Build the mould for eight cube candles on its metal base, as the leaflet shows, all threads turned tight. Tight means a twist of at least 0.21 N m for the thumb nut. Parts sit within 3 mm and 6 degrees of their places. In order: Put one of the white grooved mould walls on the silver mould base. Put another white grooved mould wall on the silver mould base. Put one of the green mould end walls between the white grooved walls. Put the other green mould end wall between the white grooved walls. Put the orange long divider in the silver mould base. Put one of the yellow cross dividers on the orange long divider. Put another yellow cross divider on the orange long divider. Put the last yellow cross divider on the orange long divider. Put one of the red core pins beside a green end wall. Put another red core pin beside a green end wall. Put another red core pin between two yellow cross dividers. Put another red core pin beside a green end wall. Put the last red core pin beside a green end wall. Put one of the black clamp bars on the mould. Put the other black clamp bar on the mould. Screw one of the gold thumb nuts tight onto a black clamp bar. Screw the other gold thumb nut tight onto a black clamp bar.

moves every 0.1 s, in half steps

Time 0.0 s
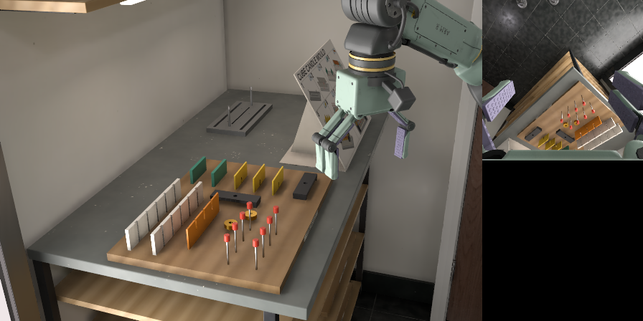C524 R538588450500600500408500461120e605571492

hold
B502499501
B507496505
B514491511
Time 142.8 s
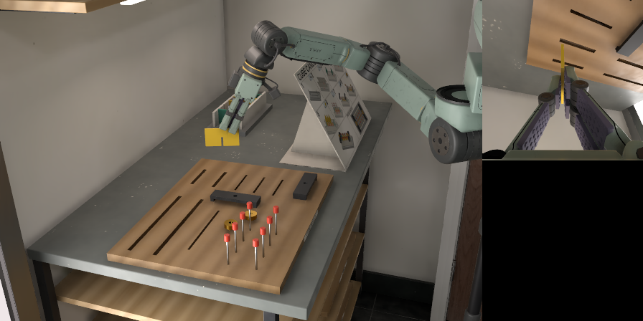C524 R484628599457590501498501400003e586601638

B522483468
B532475453
B539468442
B542465436
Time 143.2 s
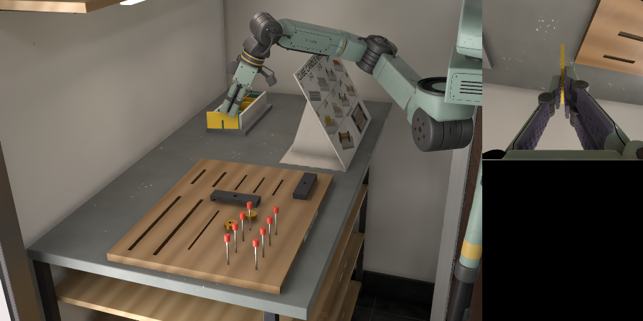C524 R483628630458590506487501401003e590601662

R501500502 B543464435
B539467440
B534471447
B526479460
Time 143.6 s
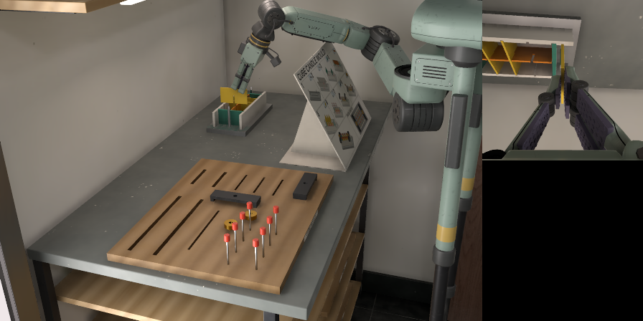C524 R492628689460591514467500405003e601601693

B516488476
hold
hold
hold
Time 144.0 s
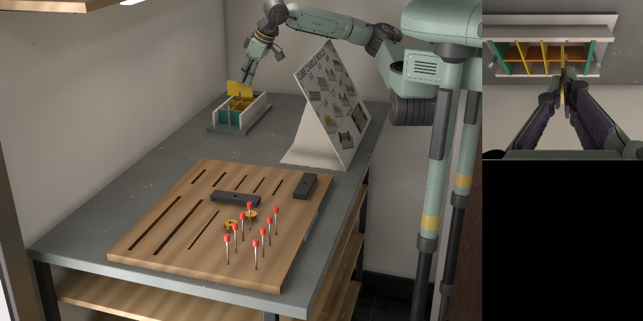C524 R495628700460590516463501407003e605601700

hold
hold
hold
hold
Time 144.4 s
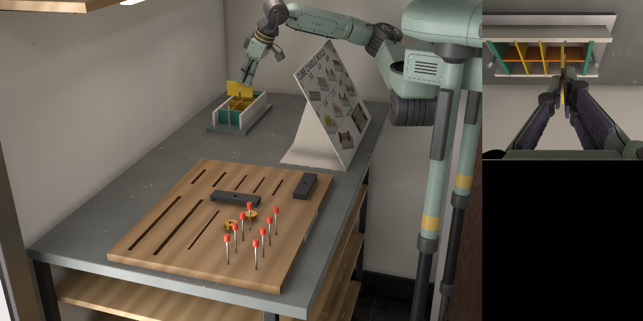C524 R495628700461590516463501407003e605601700

Re501490497
Re512462489
Re519440480
Re518434476
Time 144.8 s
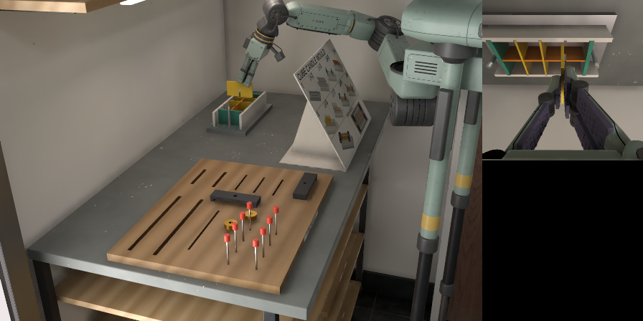C524 R495628700461590516463501407003e607594698

Re515434473
R500500500e511436471
Re509438467
Re505444468
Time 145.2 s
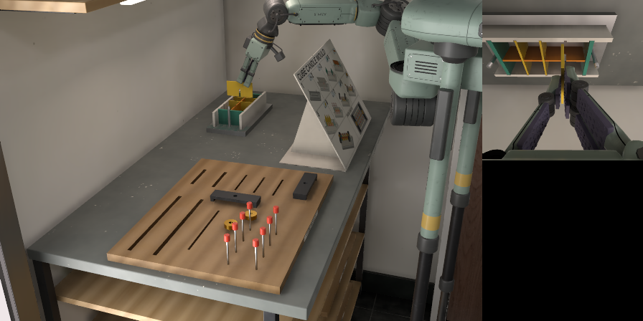C524 R495628700461590516463501407003e609580691

hold
hold
hold
hold
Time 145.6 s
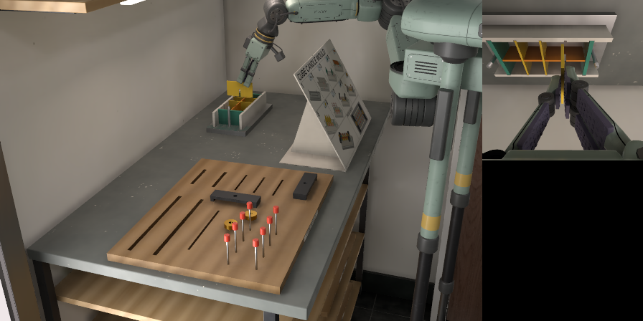C524 R495628700460590516463501407003e610576689

hold
R491516500e493516511
R483530503498500501500e485538522
R481534504e486542524
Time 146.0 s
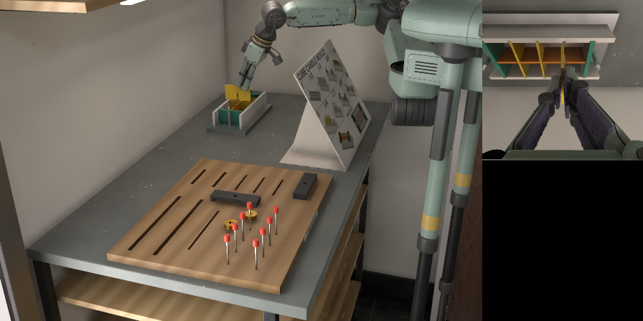C524 R493631700460590516463500407003e608580691

R487524501498498501500e489532518
R493512499e494518510
hold
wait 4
R501500497
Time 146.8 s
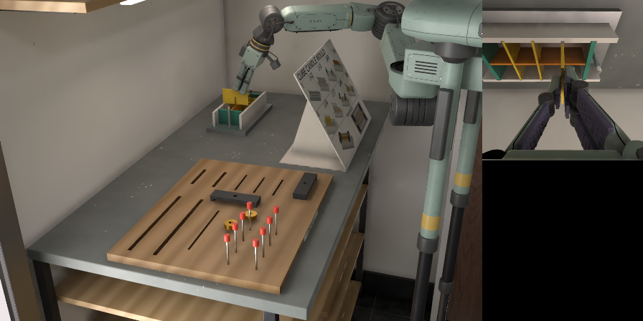C524 R491635700460590515464499407003e606584694

hold
hold
hold
hold
R499504503e499514505
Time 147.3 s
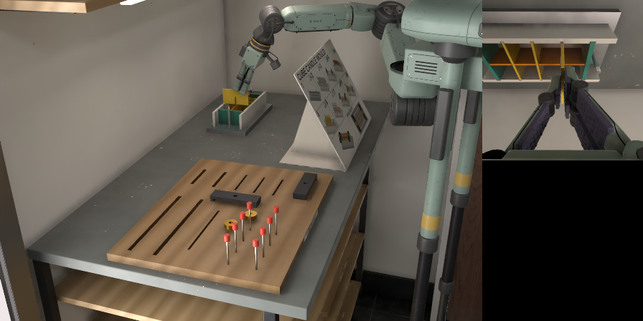C524 R492635700460590515464499407003e606584694

R499506503e499522510
R498510501e499522510
R499510498e499522510
R500510500e499526510
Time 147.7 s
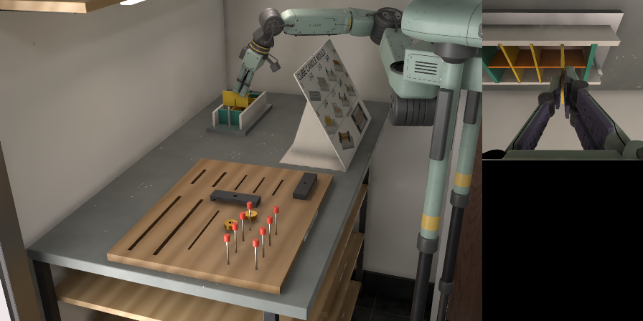C524 R491637700460590515464499407003e606589696

R500510500e499524510
R500510500e499524510
R500510500e499518507
R500510500e500514504
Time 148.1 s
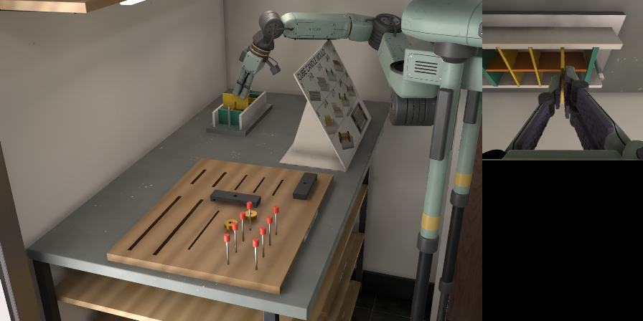C524 R491639700460590515464499407003e606594698

R500510500e501506502
R500510500
R500510500
R500510500
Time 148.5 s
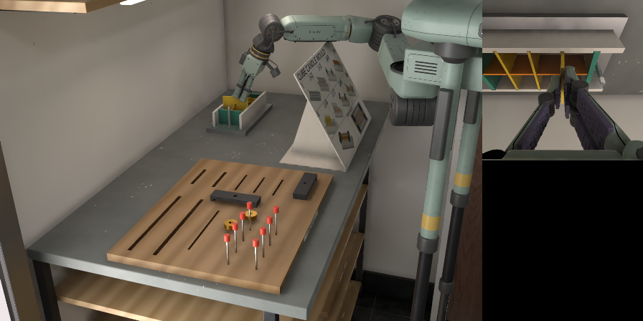C524 R491641700460590515464499407003e606595698

R500510500
R500512500
R500510500
hold
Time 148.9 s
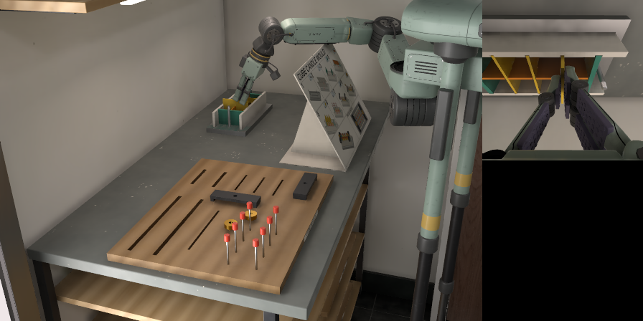C524 R491643700460590515464499407003e606596698

hold
hold
hold
Re503480494
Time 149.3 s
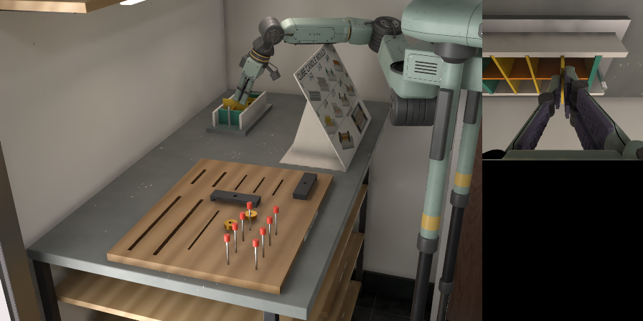C524 R491643700460590515464499407003e606596698

Re506452483
Re504436475
Re502438471
Re498438469
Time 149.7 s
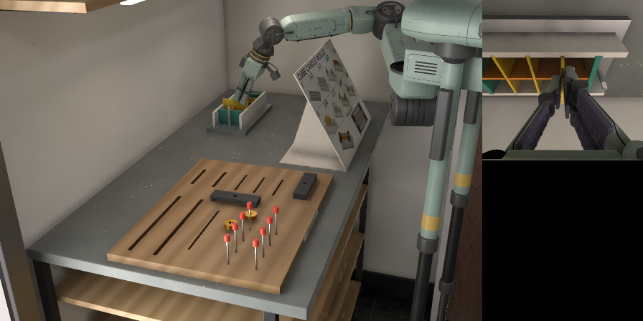C524 R491643700460590515464499407003e606584694

Re496440468
Re496452472
hold
hold
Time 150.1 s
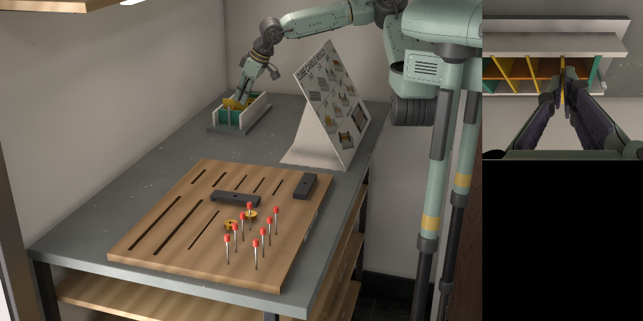C524 R491643700460590515464499407003e605575688

hold
hold
R500520500e501516511
R500538500e500534521
R500530500e502526515
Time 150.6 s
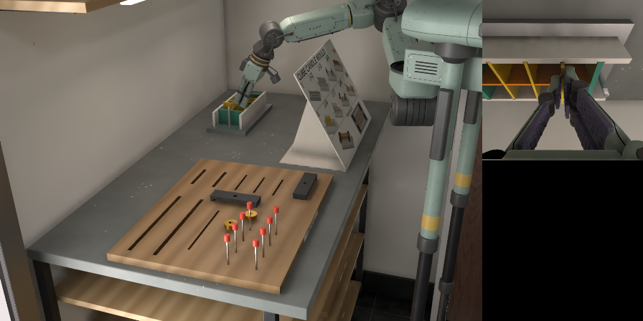C524 R491646700460590515464499407003e605578691

Re501510506
hold
hold
hold
hold
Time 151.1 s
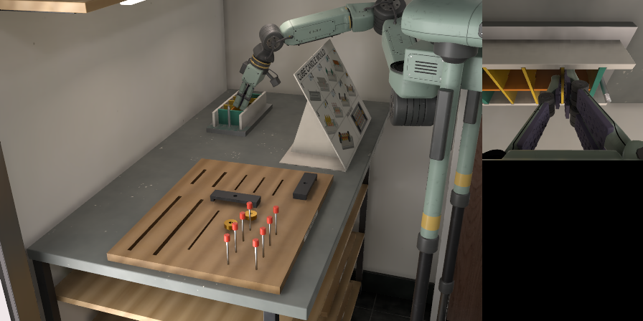C524 R491649700460590515464499407003e605580691

R500502500500500500510
R500502500500500500506
hold
hold
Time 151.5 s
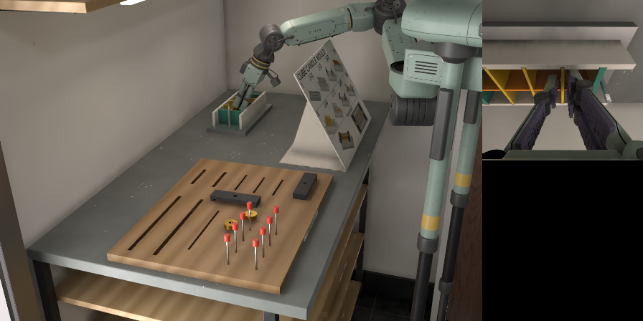C524 R492649700460590515464499407012e606580691

hold
hold
hold
hold
hold
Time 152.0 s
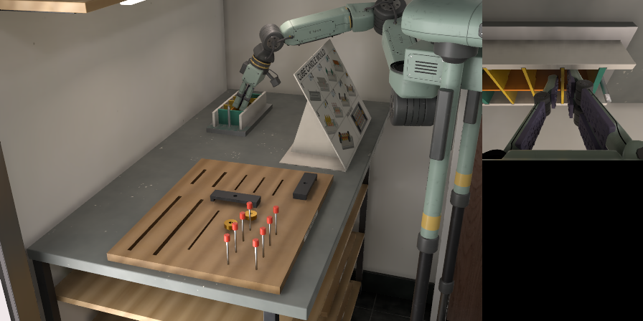C524 R492649700460590515464499407012e606580691

R500478500e504506502
R500456500e507516508
R499452503e504522511
R498462501e501522511
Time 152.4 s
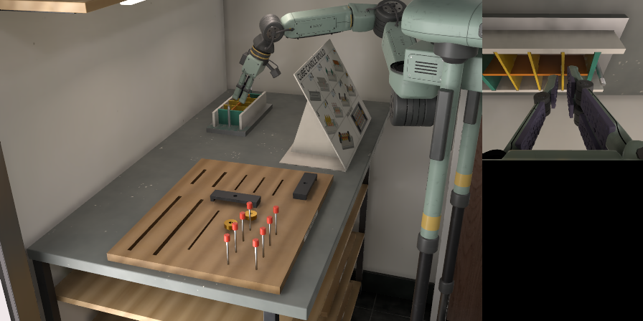C524 R492641700460590515464499407012e607582693

R500480500e501512506
R500494500e499504503
hold
hold
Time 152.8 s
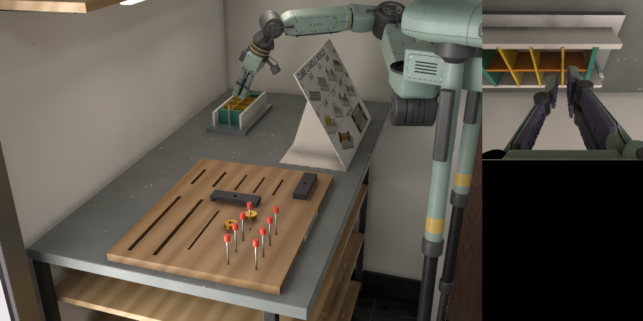C524 R491639700460590515464499407012e606584694

hold
B499501501
B495504509
B488510523
B480516538
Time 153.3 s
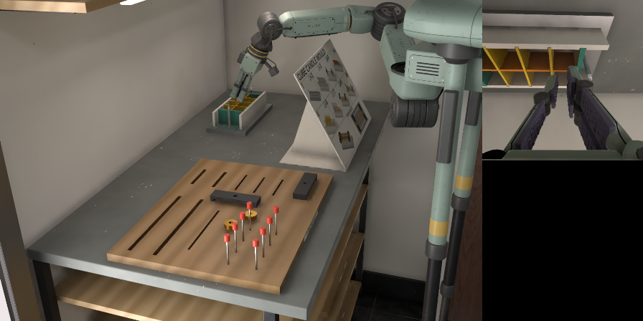C524 R489639693459590513467499406012e604584689

B473521550
B467525561
B464527566
B462528569
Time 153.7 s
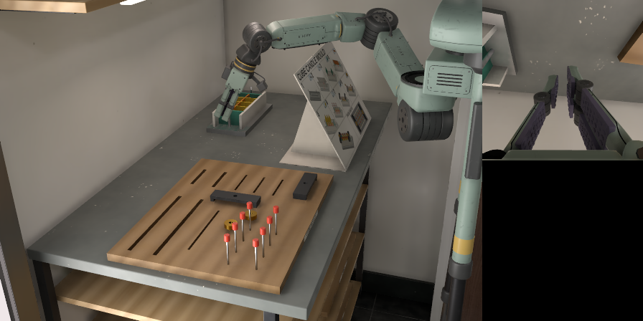C524 R477639646458590506484499401012e591584664

B463527567
B466524562
B471521554
B478517543
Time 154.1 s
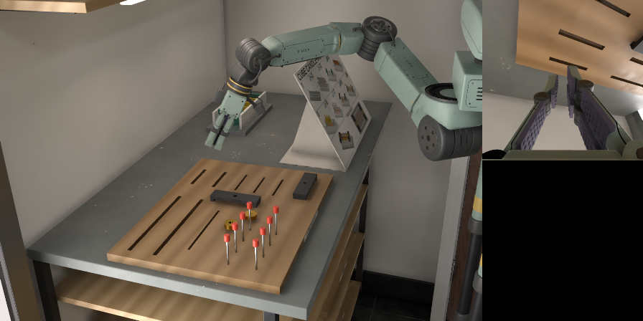C524 R474639595457590498503500400012e582584633

B485513530
B493506515
hold
hold
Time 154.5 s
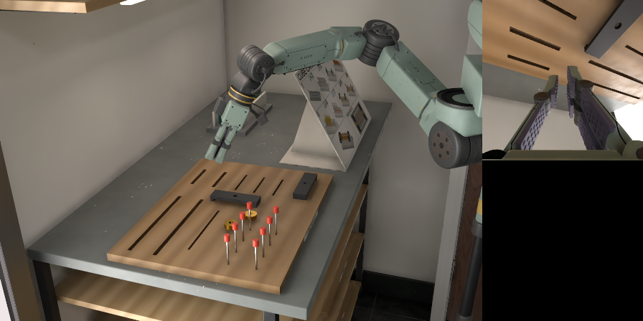C524 R475638579457590496508500400012e581584624

hold
hold
hold
hold
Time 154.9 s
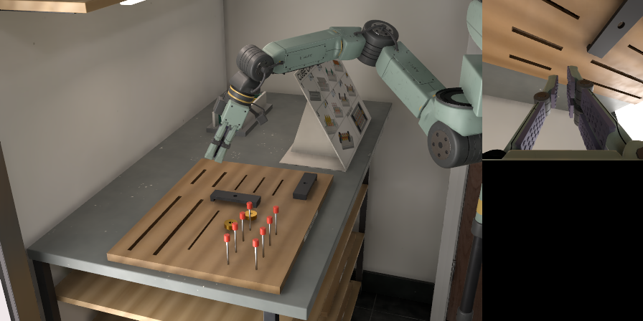C524 R474639580457590496508499400012e581584624

R501488484494516496500e486512499
R504478464485534491512e466524496
R505484427479550485500e439538488
R507494395477564482500e418538471
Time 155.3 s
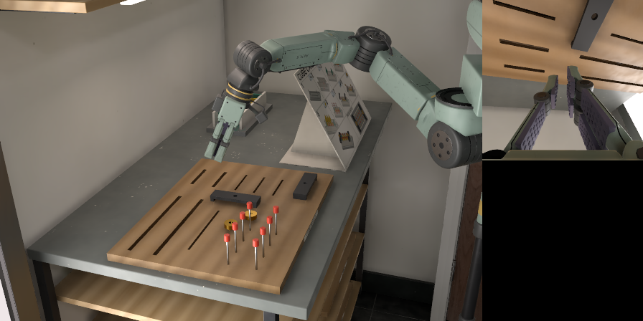C524 R475636575461592496491492401012e574589623

R508502379477572482500e409528454
R510502375477576482500e416504439
R512500377479576481500e419502431
R512500375481576481500e421502423
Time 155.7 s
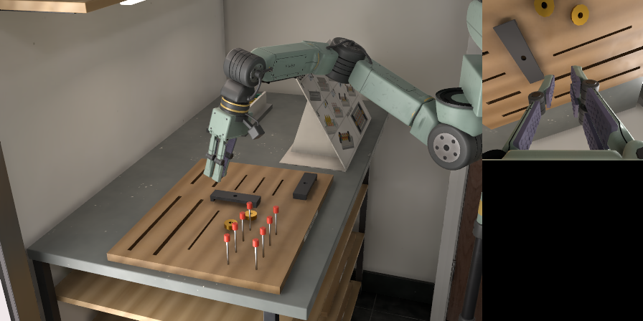C524 R478636549473596498440481422022e555592611

R510502373483578481500e426492413
R510500375487578481500
R510500375489578483500
R510500377491578485500
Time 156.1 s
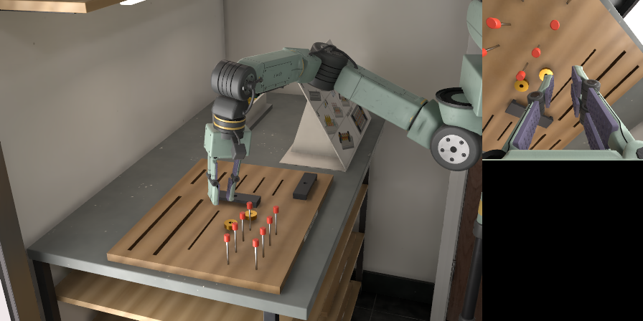C524 R481636518488599499403488477024e541589590

R510502381493576484500
R509504395497572484500
R505512431499554488500
R502520466500534494500
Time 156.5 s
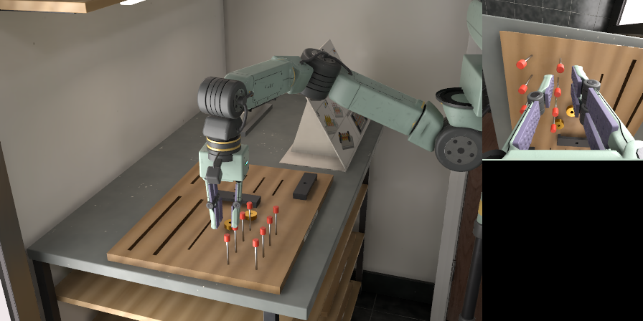C524 R483637496499600501404499527024e534588570

R501516488498518498500
hold
hold
hold
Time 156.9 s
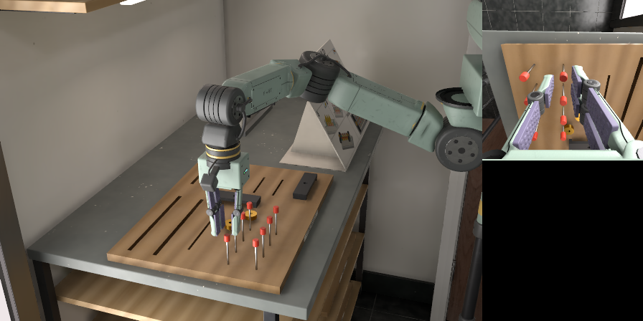C524 R483639494500600500406500535024e534589569

hold
hold
R498500502
hold
R498500502
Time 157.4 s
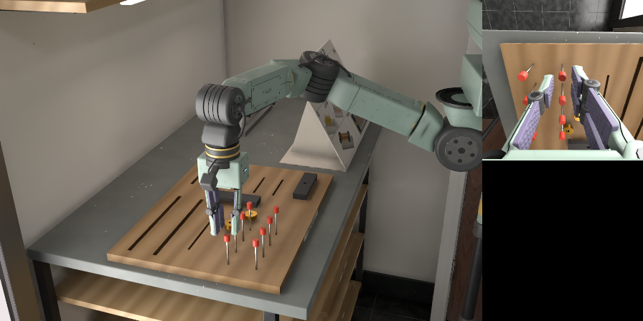C524 R483639495500600500406500535024e534589569

hold
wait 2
R500512500500500500495
R502522498
R502524498
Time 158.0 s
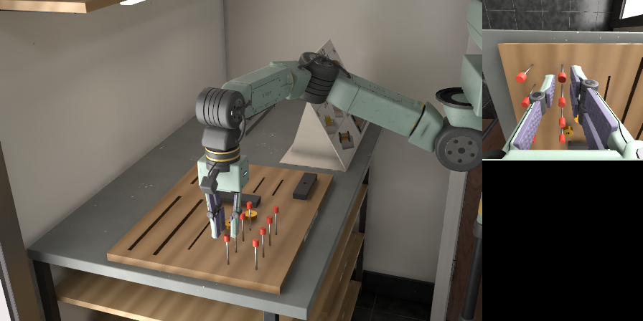C524 R483641495500600500406500535019e533590569

R500518500
R500510500
hold
hold
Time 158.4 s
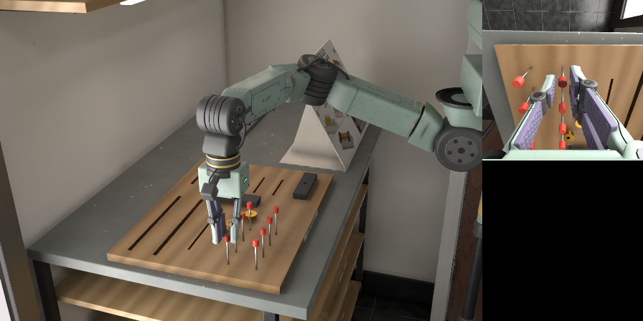C524 R483644495500600500406500535019e533591569

R500500500500500500481
hold
hold
hold
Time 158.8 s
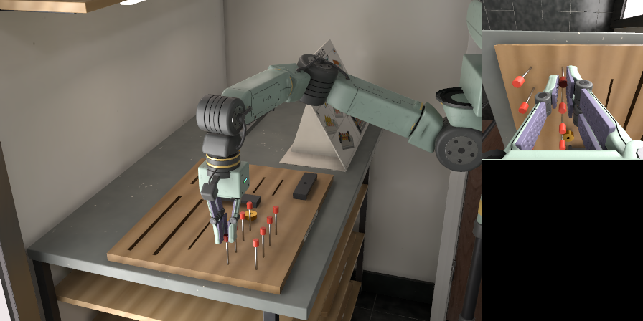C524 R483644495500600500406500535010e533591569

hold
hold
hold
hold
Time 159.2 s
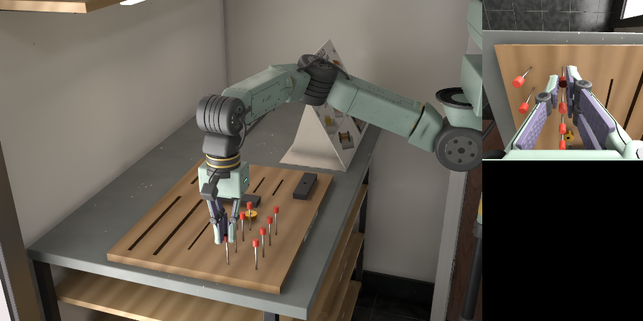C524 R483644495500600500406500535009e533591569

R500486500500502500500
R498470502500506500500
R492460507500524500500
R481458513500542500500
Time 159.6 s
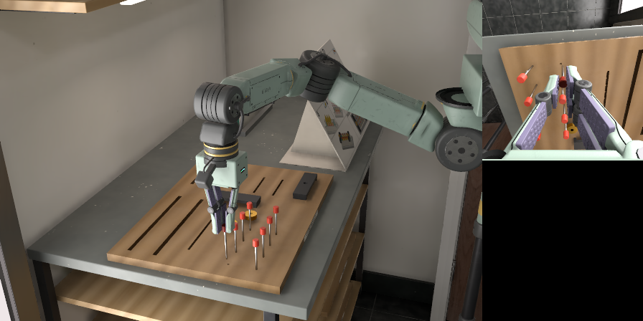C524 R482637496500600500412500547009e534588569

R462458527502556500500
R448460536502566500500
R442462538500566500500
R448466536500560502500
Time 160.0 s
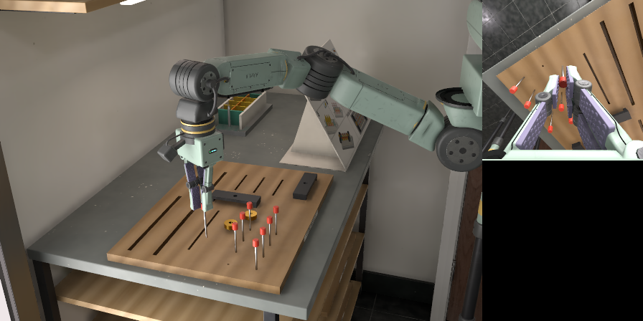C524 R471629503501600500442501582009e534585564

R462476527502544502500
R477484516502528502500
R488492507500514502500
R496498502
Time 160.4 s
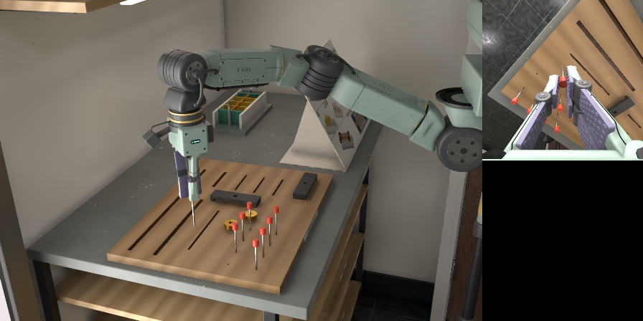C524 R466626506500600500459500591009e534584561

R500500500500500500500
hold
hold
Re506486496
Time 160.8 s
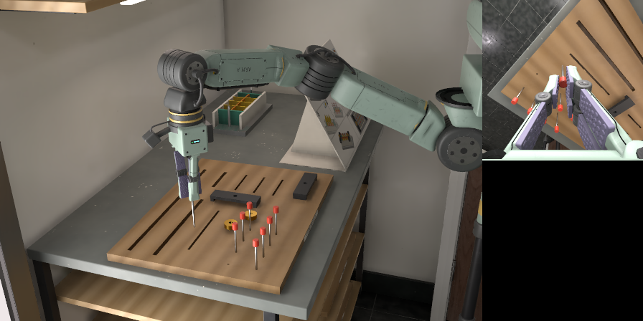C524 R466626506500600500459500591009e534584561

Re513474491
Re515470489
Re515470489
Re511476491
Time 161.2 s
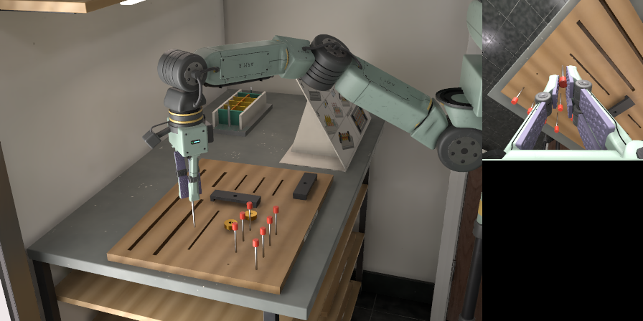C524 R466626506500600501459500591009e537578559

hold
hold
hold
B501499498
B503496492
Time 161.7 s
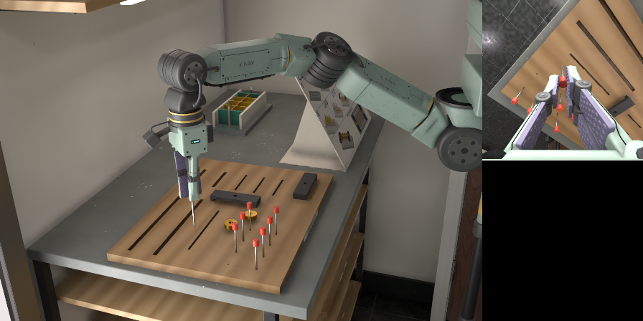C524 R466626506500600501459500591009e538577559

B507491482
B512486470
B516481460
B518476451
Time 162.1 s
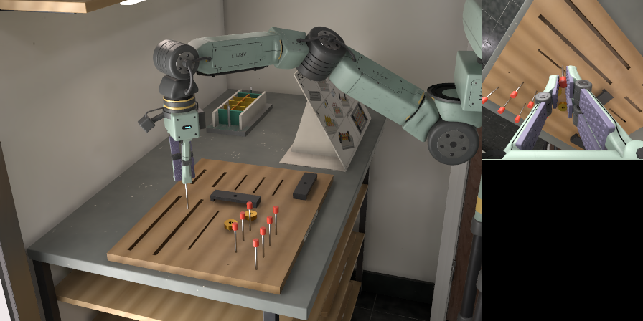C524 R460626529500600501466499594009e536577576

B521472442
R501500504 B523469436
B525467432
B526465428
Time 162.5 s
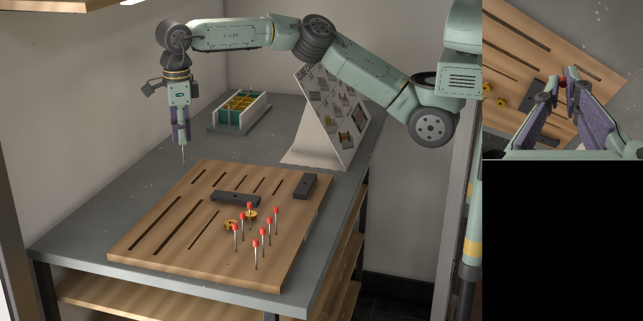C524 R455626585500600500485500599009e539577616

B527463425
B527463424
B527463425
B526465428
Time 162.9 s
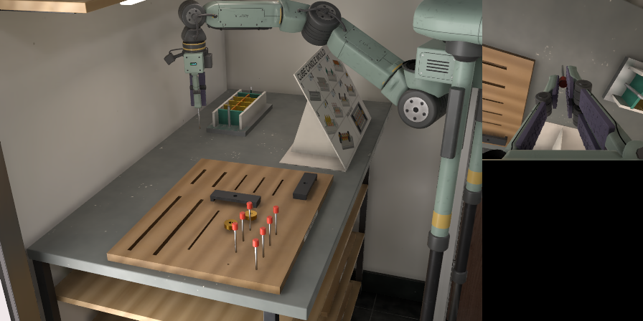C524 R462626652500600500508500600009e551577663

B524467434
B522470439
B519474446
B516478454
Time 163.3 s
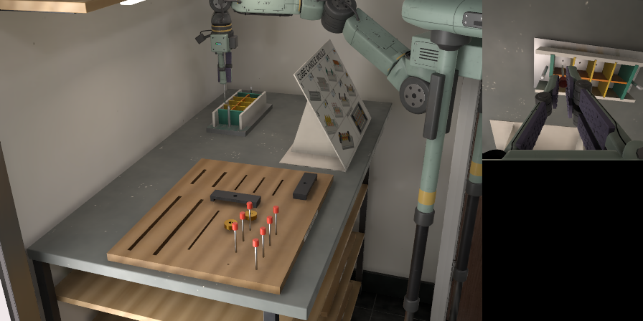C524 R480626704500600500527500596009e570577698

B513483464
B510488473
B506493484
hold
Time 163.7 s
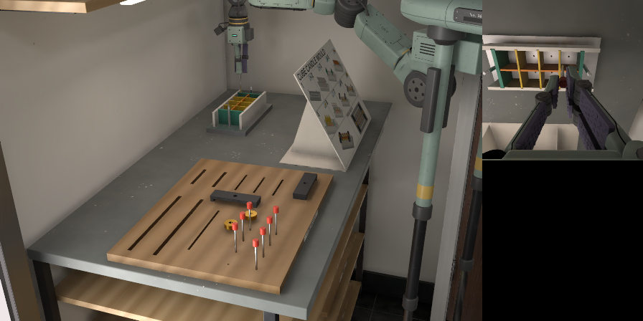C524 R492626726500600500535500594009e580577713

hold
hold
hold
hold
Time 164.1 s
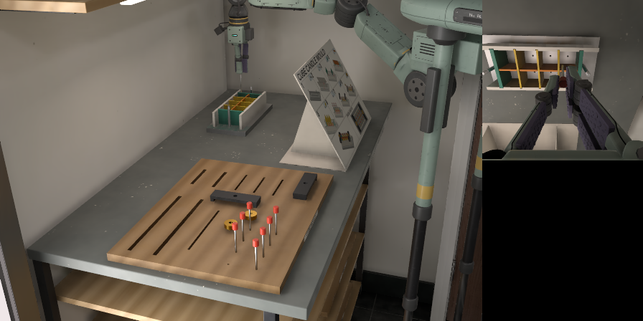C524 R491626726500600500535499594009e580577713

R499510513500502500500e499514510
R500524524e498528520
R501544520e503540530
R501554508e506546532
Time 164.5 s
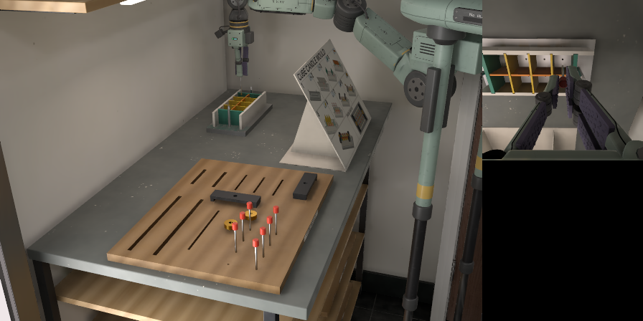C524 R492631730500600500536500593009e580582717

R499546502e504538525
R500530500e504526517
R500514500
R500506500
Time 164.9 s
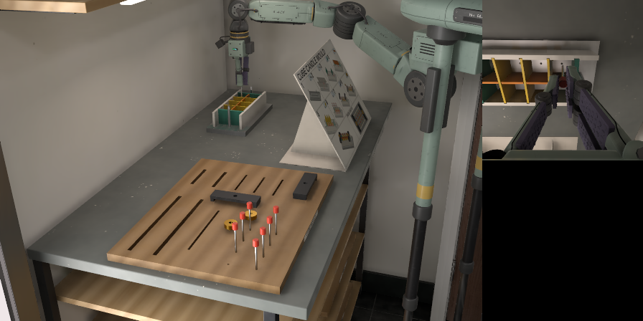C524 R492638730500600500536499593009e581588721

hold
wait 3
R500498497
hold
R498500499
